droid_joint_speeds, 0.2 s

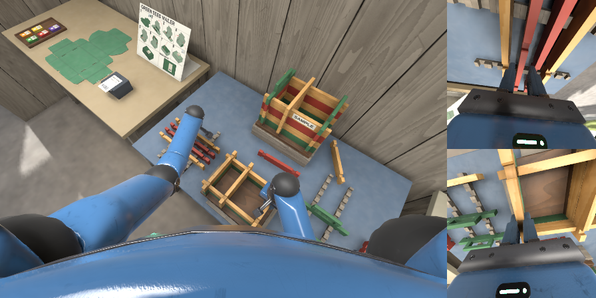R joints -13 -25 129 0 -103 52, 271 -172 155, 0 0 -100, 63 78 0, 14. L joints -12 28 53 -17 -73 66, 625 166 82, 19 24 -95, -77 64 0, 28. Torso joints 800. Base. Head 0 62. Camera 95 0 927, 47 0 -88, 0 -100 0

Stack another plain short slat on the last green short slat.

[-0.01, 0.01, -0.06, 0.00, 0.05, 0.01, 1.00, 0.00, 0.01, -0.01, 0.00, 0.01, 0.00, 0.71, 0.000, 0.000, 0.000, 0.00, 0.00, 0.00]
